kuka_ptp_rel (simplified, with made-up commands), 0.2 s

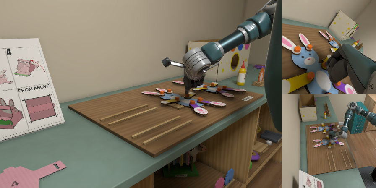R joints 103 58 -129 118 -146 93 -47, 519 -336 50, 23 -23 -94, 46 -83 32, 0, tips 21 44 80, 17 47 124, 6 44 75, -10 40 66, -23 39 60. Torso joints 621. Base. Camera 19 417 312, 69 -66 -30, -69 -72 1

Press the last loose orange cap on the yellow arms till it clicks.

PTP_REL {A1 -1.04, A2 -0.39, A3 -0.19, A4 -0.77, A5 -0.55, A6 -0.62, A7 0.64}
